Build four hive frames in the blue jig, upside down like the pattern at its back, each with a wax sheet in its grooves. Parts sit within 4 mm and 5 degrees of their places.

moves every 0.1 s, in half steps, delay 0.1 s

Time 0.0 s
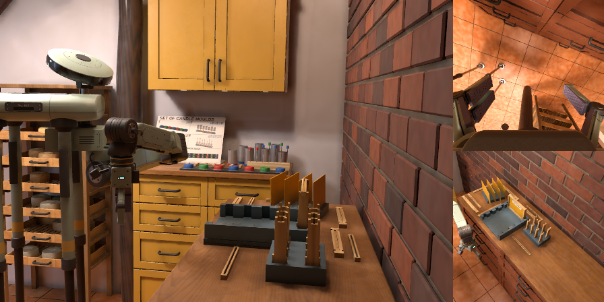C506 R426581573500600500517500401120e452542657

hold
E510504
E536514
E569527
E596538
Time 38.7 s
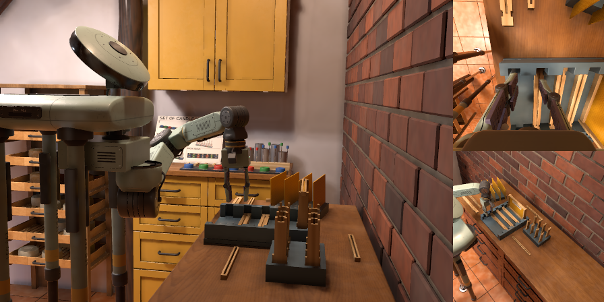C506 R507573617504600499598495483040e443541676

R500516619504500511500e437490497
R498520620504500511500e454496497
R498524615504500511500e462490494
R497526607503498509500e473498497
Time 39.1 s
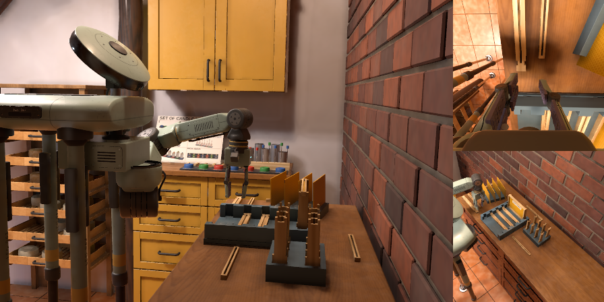C506 R506576643496600500598504483040e429540676

R498524592504498505500e484512502
R500518566503500503500e491512503
R500514542e490494497
R501508521e492488494
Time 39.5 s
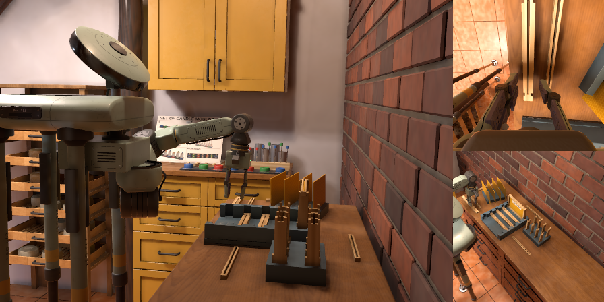C506 R506581661491600500598509483040e425542676

hold
hold
hold
R500524500
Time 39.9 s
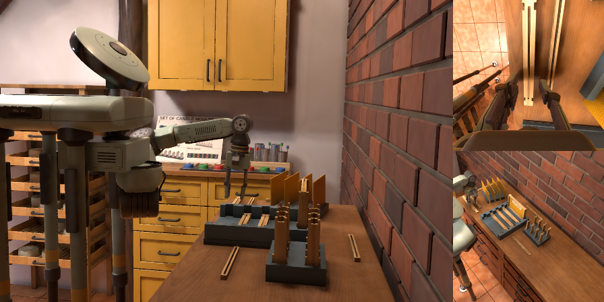C506 R506581663491600501598509483040e424540675

R498546501
R498546501
R498530501
R498516501
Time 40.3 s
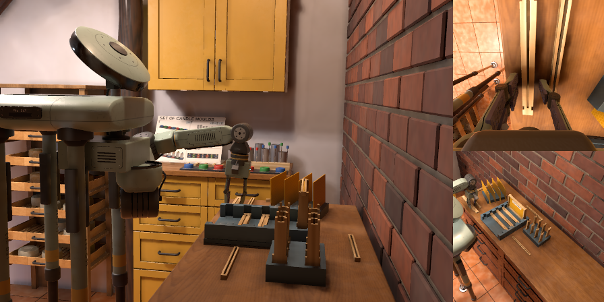C506 R506590663491600501598509483040e423544677

hold
hold
R500498500500500500460
hold
R500500500
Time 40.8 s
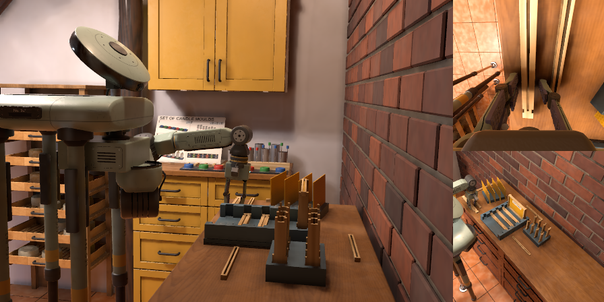C506 R505591663491600501598509483040e423545677

hold
hold
hold
hold
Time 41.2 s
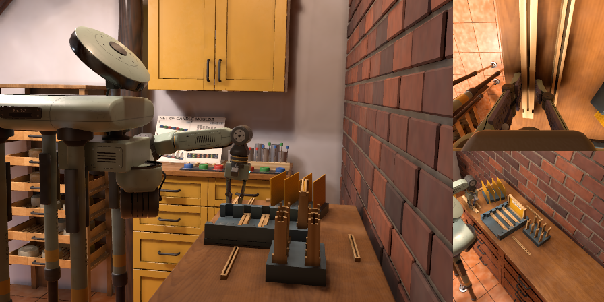C506 R505591663491600501598509483024e423545677

hold
R500498500
R502482499
R504464499
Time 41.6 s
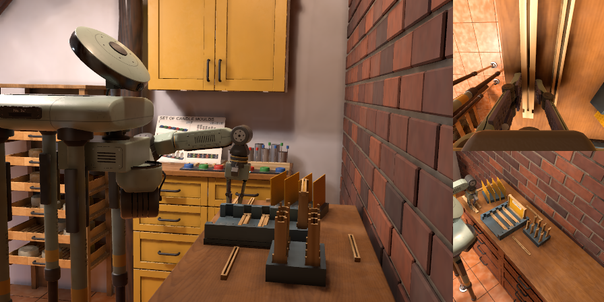C506 R505591663491600501598509483024e423545677

R504454499
R504454501
R502470499
hold
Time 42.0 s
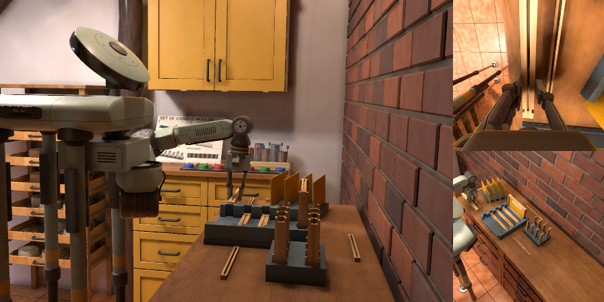C506 R506582663491600501598509483024e424541676

hold
R500500500
R501498497
R498488482
R493478462
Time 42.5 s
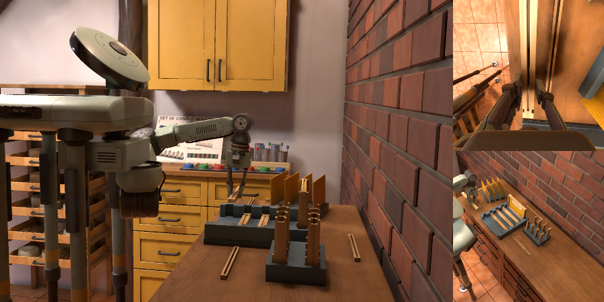C506 R506580662491600501598509483024e425540675

R490470436
R488466413e516486497
R487470396e528494501
R486478388e539496501
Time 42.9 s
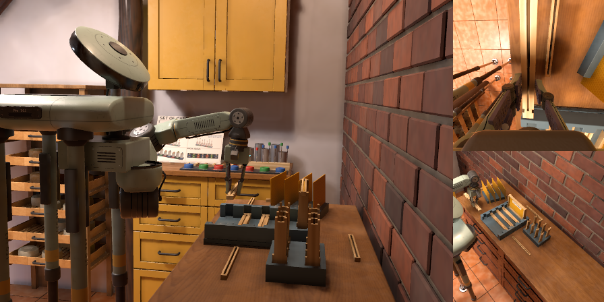C506 R504574649492600502598509483024e426536674

R486488388e547496500
R483496387e554496498
R483500385e562494495
R485504386498500501500e574496493
